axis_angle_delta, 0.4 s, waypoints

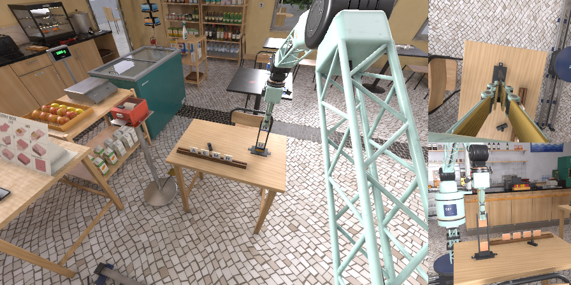R 971 193 248, -1 0 -100, -100 1 1, 5. Base. Camera 59 235 880, 70 22 -68, 30 -95 0

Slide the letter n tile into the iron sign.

position: 0.0 0.0 -7.7; rotation: 0.33 -0.94 -0.10 0.4; gripper: 0.0
base: 0.0 0.0 0.0
